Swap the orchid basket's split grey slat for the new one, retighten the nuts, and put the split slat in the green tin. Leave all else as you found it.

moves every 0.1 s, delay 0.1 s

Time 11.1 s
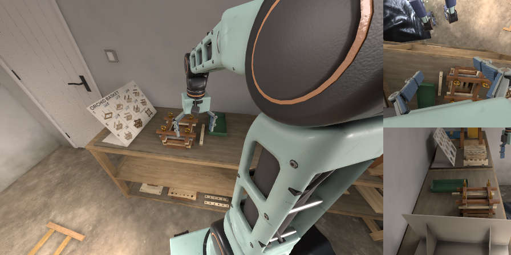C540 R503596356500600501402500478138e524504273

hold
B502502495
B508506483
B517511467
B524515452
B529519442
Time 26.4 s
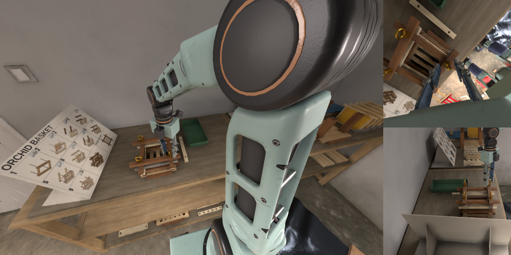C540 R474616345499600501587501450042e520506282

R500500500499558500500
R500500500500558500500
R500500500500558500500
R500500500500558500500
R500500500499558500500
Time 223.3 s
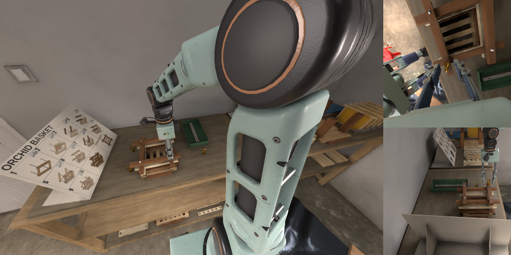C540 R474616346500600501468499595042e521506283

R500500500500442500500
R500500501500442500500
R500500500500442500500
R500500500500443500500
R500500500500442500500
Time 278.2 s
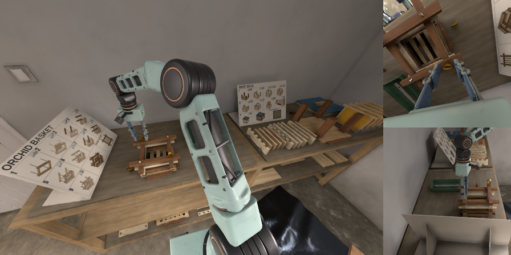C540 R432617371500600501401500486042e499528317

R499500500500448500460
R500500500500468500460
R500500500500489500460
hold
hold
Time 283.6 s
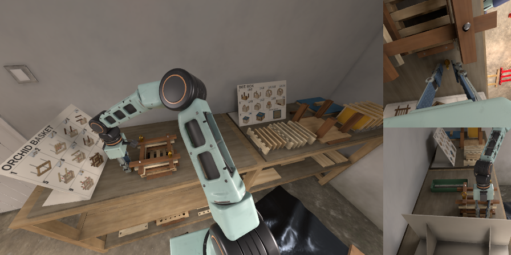C540 R418643343500600501524501403030e495535323

hold
hold
R500500500500500500470
hold
hold
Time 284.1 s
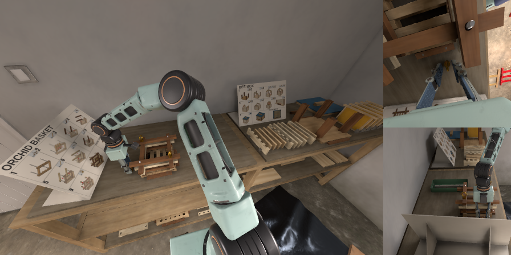C540 R418645343500600501524501403029e495536324

hold
hold
hold
hold
hold
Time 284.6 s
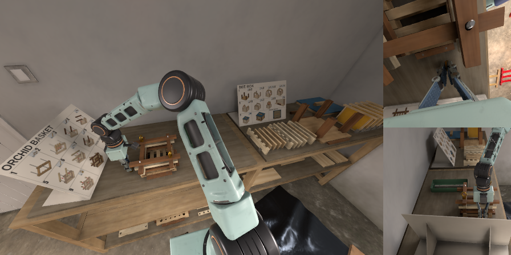C540 R418645343500600501524501403005e495536324

R500489500
R500476500500499500500
R501461500500491500500
R503452500500481500500
R509450498500467499500
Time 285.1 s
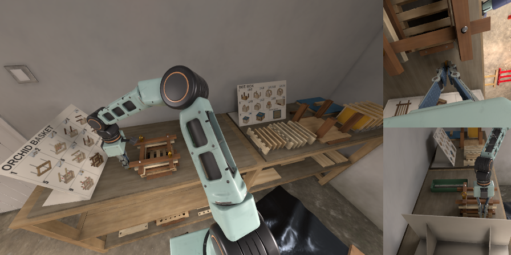C540 R419635343499600501529501404005e498532321

R514454496499454499500e524491498
R517463495499447499500e526494502
R518473495499447500500e525496503
R519481494500446500500e524498505
R520487494500447499500
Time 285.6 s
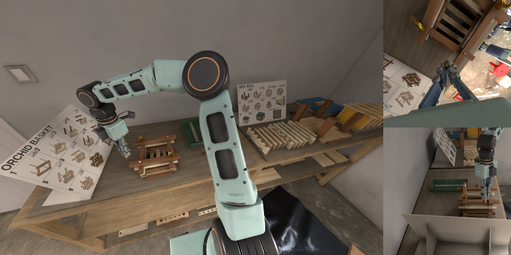C540 R426612341499600501591501458005e510526320

R519492494500447499500
R518496494499447499500
R517500494500448500500
R516505495500449500500e520515517
R511509497500459499500
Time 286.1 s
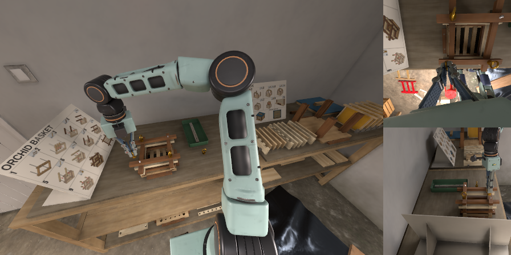C540 R437608338499600501583500555005e523527324

R505510499499472499500
R502506499499486500500
R501502499500496500500
hold
R499500500
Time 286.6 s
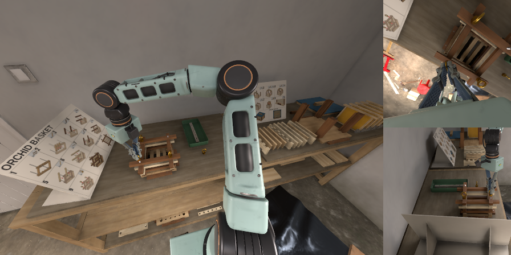C540 R440612337500600500550500586005e527533330

hold
hold
hold
R501502500
R501505501
R501506501
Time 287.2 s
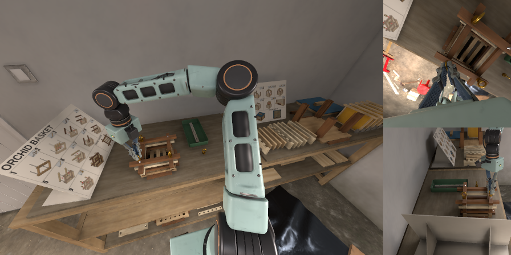C540 R440612337500600501550499586005e527533330

R500505500
R500504500
R500504500
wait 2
R500502500
R500501500
R499501500
hold
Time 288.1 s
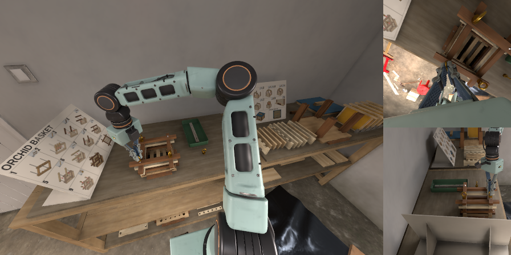C540 R440614337500600501550499586005e527533330

R499501499
R500501498
R501501498
R502501499
R502501501
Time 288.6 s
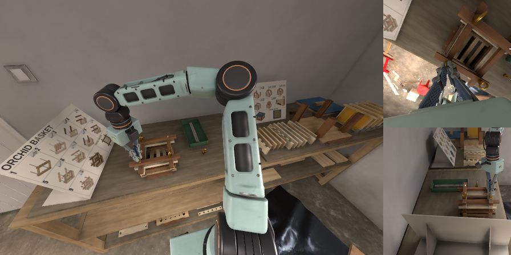C540 R440614337500600501550499586005e527533330

R502501502
R501501502
R500500502
R499500502
R498500502
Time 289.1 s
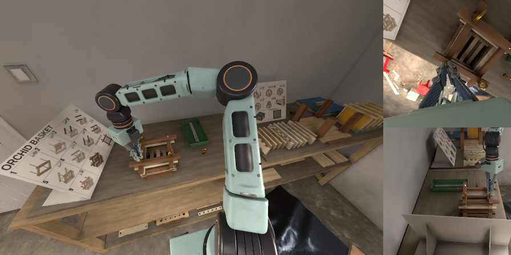C540 R440614337500600500550500586005e528534330

R497500501
R497500500
R498499500
R499499500
R499501500
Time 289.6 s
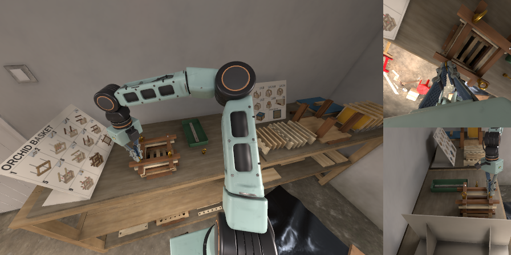C540 R440615337501600500551499586005e527534330

R499502500
hold
hold
hold
hold
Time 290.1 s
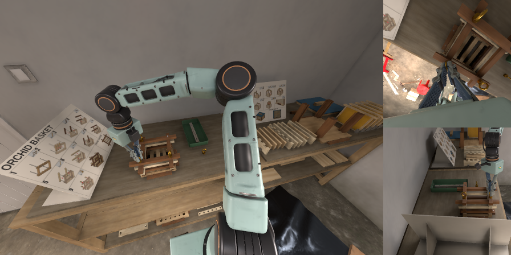C540 R440615337500600500551499586005e527534330

R500500500500523500500
R500501500500547500500
R500501500500556500500
R501501500501557500500e493481480
R501501500500556500500
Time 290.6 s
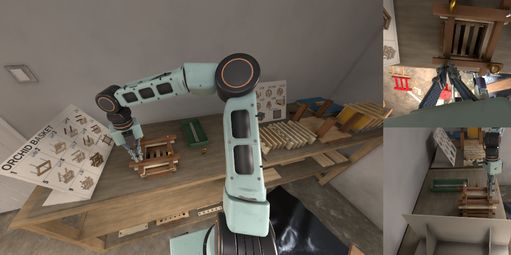C540 R440615337500600500589500546005e525527324

R501501501500557500500
R501502501500557499500
R501502501500556499500
R502502501500556499500
R502502501500556499500
